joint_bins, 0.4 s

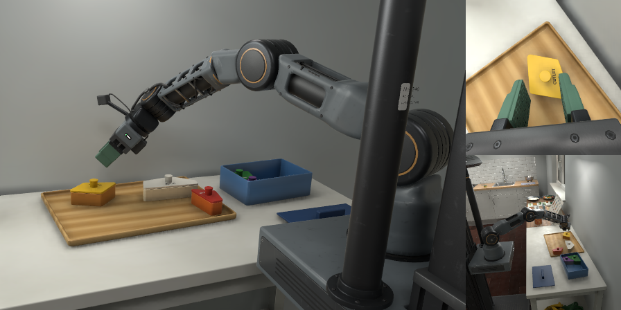R joints -23 66 52 -131 -40 -78, 670 361 125, 24 63 -74, 93 -37 0, 40. Torso joints 531. Base. Camera -546 606 493, 87 -42 -28, -42 -91 7

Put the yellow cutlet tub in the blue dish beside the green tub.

125 131 123 125 131 134 108 128 128 128 128
